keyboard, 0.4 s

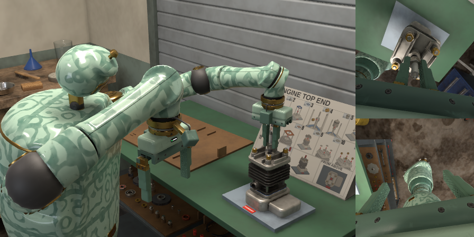R -37 488 841, 0 100 0, -65 0 -76, 110. L 265 611 1278, 0 100 -1, 77 -1 -64, 20. Base. Camera 833, -1 38 93, 100 3 0

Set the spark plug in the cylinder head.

L> a1 f9 x19
